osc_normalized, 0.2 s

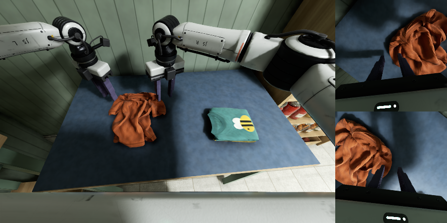R 527 14 63, -1 5 -100, 46 -89 -5, 44. L 529 253 62, 1 -5 -100, -47 -88 4, 45. Base. Head 0 54. Camera 143 0 480, 58 0 -81, 0 -100 0

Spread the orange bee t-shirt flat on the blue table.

[0.000, 0.019, -0.034, -0.029, 0.000, -0.049, 0.30, 0.001, -0.010, -0.041, 0.024, 0.004, 0.025, 0.30, 0.000, 0.000, 0.000, 0.000, 0.000]
